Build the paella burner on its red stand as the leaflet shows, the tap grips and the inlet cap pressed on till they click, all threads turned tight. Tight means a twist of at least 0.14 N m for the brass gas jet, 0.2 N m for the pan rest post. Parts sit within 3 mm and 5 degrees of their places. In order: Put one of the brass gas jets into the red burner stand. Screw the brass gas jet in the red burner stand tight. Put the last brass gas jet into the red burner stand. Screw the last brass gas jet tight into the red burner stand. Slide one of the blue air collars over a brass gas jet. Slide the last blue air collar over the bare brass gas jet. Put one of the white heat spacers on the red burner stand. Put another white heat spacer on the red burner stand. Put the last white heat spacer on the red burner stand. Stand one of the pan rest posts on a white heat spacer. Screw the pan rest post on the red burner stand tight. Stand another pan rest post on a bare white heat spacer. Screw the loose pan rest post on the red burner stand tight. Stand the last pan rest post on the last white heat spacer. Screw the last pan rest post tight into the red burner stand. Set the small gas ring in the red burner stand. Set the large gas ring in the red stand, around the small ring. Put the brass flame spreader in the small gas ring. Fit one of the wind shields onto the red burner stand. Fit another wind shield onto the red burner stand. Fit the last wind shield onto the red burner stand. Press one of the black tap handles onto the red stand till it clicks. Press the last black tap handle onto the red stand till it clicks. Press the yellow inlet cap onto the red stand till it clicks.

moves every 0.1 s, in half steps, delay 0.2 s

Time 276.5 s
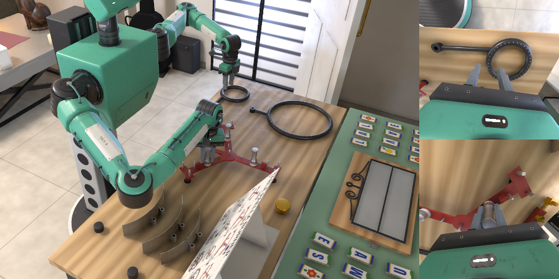C539 R506739518499600499401500511024e453701444 L530736647500600500559500581040e476677724

R498498501499518498500
hold
hold
R498498501502498499510
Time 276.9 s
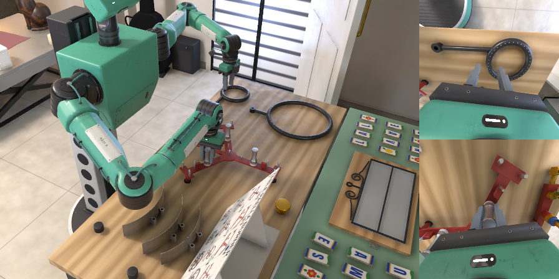C539 R506739518500600500407500537024e453702445 L530736647500600500559500581040e476677724

R498498501502498499508
R498498501
hold
R497498499499494498500
